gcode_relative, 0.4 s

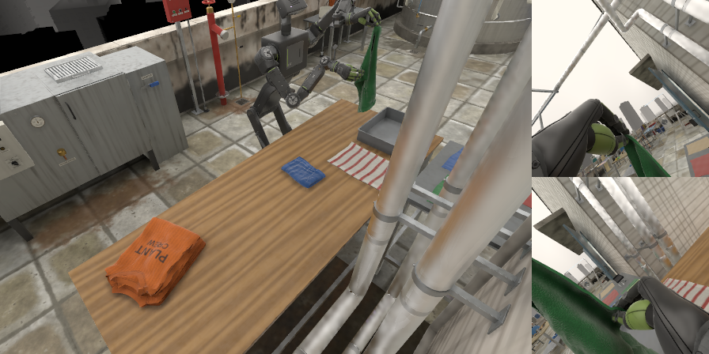R 559 57 385, 75 64 -17, 65 -75 9, 0, tips 14 39 126, 22 54 127, 5 51 126, -12 47 121, -28 49 109. L 558 124 620, 88 18 -45, -44 -9 -89, 0, tips 14 -39 125, 22 -50 126, 4 -53 126, -12 -47 122, -28 -49 109. Base. Camera 1356 -1458 1113, -54 49 -68, 70 71 -4

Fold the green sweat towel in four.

T1 G91 G1 X-6.3 Y-18.5 Z4.2 A-7.6 B-0.2 C0.8 S0.0
T2 G91 G1 X-6.1 Y7.1 Z-8.2 A-0.9 B1.4 C-0.5 S0.0
